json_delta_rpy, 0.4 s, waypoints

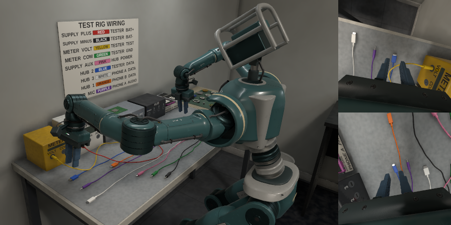R 407 -131 74, 0 -17 -98, -100 5 -1, 23. L 431 528 74, 2 17 -99, 100 0 2, 27. Base. Camera -308 1011 611, 53 -76 -38, -81 -59 4

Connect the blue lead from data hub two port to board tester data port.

{"right": {"position": {"x": 3.7, "y": 8.5, "z": -5.7}, "rotation": {"roll": 0.0, "pitch": 0.0, "yaw": 6.0}, "grip": 0.17}, "left": {"position": {"x": 0.6, "y": -2.2, "z": -8.9}, "rotation": {"roll": 0.1, "pitch": 0.5, "yaw": 4.2}, "grip": 0.02}, "base": {"forward": 0.0, "left": -0.2, "turn_left": 0.0}}
